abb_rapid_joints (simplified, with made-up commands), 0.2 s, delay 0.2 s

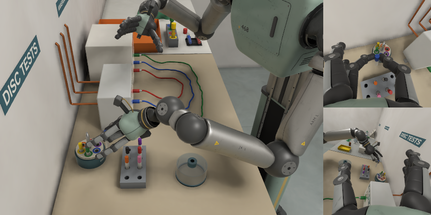R joints -18 36 42 133 -66 27 121, 422 -238 340, 51 86 -7, 79 -44 42, 126, tips 0 -75 145, 23 74 147, 0 74 147, -23 74 147. L joints 23 9 -19 105 -56 -50 135, 626 -22 173, 60 -57 -56, -69 -73 0, 6, tips 0 13 144, 23 -79 145, 0 -11 146, -23 -79 145. Torso joints 815. Base. Camera 778 644 790, -35 -70 -62, -90 44 2
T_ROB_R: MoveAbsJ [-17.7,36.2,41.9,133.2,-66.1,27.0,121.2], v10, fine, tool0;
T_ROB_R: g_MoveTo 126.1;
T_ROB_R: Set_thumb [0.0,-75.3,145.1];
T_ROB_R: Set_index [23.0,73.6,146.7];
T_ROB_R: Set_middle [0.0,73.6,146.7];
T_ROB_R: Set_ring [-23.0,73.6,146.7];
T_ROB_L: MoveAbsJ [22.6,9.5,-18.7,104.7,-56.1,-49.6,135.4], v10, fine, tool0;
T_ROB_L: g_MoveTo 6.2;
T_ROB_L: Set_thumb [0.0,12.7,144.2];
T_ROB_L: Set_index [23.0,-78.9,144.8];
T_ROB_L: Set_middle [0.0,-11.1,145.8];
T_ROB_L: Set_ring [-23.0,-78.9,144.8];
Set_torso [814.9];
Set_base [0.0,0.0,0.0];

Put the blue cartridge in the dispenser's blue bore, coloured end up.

T_ROB_R: MoveAbsJ [-17.8,36.2,41.9,133.3,-66.1,27.0,121.2], v10, fine, tool0;
T_ROB_L: MoveAbsJ [26.1,5.7,-27.8,96.2,-40.9,-50.3,126.8], v200, fine, tool0;
T_ROB_L: g_MoveTo 0.0;
T_ROB_L: Set_thumb [0.0,1.3,139.4];
T_ROB_L: Set_index [23.0,-78.6,145.0];
T_ROB_L: Set_middle [0.0,6.1,137.8];
T_ROB_L: Set_ring [-23.0,-78.6,145.0];
